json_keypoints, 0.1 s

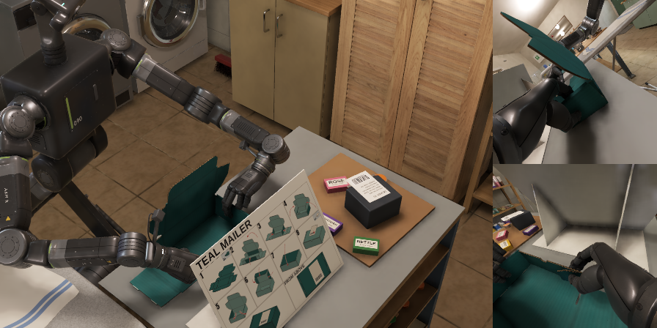R 583 -185 910, 6 72 -69, 100 -8 0, 1, tips 14 38 123, 23 55 124, 7 53 123, -10 43 56, -22 42 51. L 555 17 899, -5 -45 -89, 24 86 -45, 10, tips 14 -37 122, 24 -63 125, 7 -62 125, -10 -44 57, -22 -42 51. Base. Camera 1258 -1155 2279, -37 66 -66, 88 48 -1
{"right": {"points": [576.4, -271.4, 992.8, 572.7, -184.2, 909.8, 593.5, -185.8, 909.7], "thumb": [14.0, 38.1, 122.6], "index": [22.7, 54.6, 124.0], "middle": [6.5, 53.2, 123.4], "ring": [-9.7, 43.4, 55.7], "little": [-21.8, 41.7, 51.0]}, "left": {"points": [561.1, 71.0, 1005.9, 559.0, 29.6, 892.3, 551.7, 3.8, 905.8], "thumb": [14.3, -37.3, 122.0], "index": [23.7, -62.6, 124.9], "middle": [7.1, -62.1, 125.0], "ring": [-10.5, -43.8, 56.5], "little": [-21.8, -41.6, 51.1]}, "base": [0.0, 0.0, 0.000]}

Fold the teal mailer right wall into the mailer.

{"right": {"points": [576.3, -269.0, 989.8, 572.4, -181.9, 906.7, 592.4, -183.4, 906.6], "thumb": [11.6, 58.1, 114.4], "index": [20.7, 41.7, 118.0], "middle": [5.5, 43.2, 117.4], "ring": [-9.8, 43.6, 55.5], "little": [-21.2, 40.9, 51.3]}, "left": {"points": [561.3, 50.5, 1004.7, 557.0, 21.4, 887.9, 551.7, 3.2, 894.4], "thumb": [16.3, -62.0, 112.1], "index": [21.7, -48.7, 120.9], "middle": [5.5, -50.9, 119.9], "ring": [-10.5, -43.3, 55.5], "little": [-21.4, -41.7, 51.3]}}
